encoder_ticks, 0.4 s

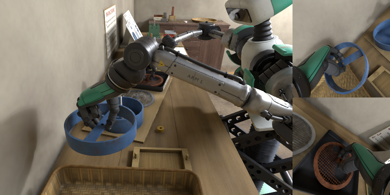R joints 110 58 -96 118 56 -73 72, 562 -183 39, -1 -1 -100, 99 -10 -1, 15, tips 16 33 124, 23 64 125, 6 61 124, -11 43 56, -22 41 51. L joints 143 81 -110 89 94 -70 2, 568 471 183, 1 0 -100, -100 10 -1, 19, tips 15 -30 124, 24 -64 125, 6 -64 124, -10 -43 56, -22 -42 51. Torso joints 138. Base. Camera 391 866 486, 15 -87 -48, -98 -18 2
3301,2708,953,3387,2690,1214,2863,15,16,33,124,23,64,125,6,61,124,-11,43,56,-22,41,51,3680,2973,793,3059,3118,1256,2066,19,15,-30,124,24,-64,125,6,-64,124,-10,-43,56,-22,-42,51,138,0,0,2048

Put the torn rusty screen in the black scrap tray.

3293,2709,950,3388,2679,1220,2867,0,18,49,118,22,53,122,6,56,122,-11,43,56,-21,41,51,3681,2973,794,3059,3118,1254,2067,4,16,-48,118,22,-55,122,5,-54,120,-11,-42,56,-22,-42,51,139,0,0,2048
